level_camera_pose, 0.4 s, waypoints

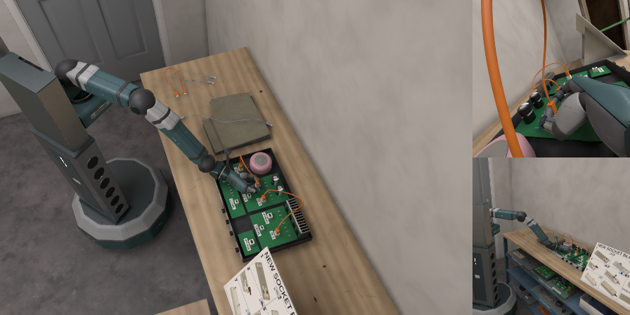R 99 1374 779, 91 37 18, 24 -13 -96, 2, tips 22 35 104, 18 59 108, 6 46 62. Base. Camera 1410, 0 83 55, 100 0 0
R525844445591537518524487404002t500500500i500500500m500500500 B500500500

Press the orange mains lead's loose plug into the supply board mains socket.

R525845445591538518524488404000t499513494i503485492
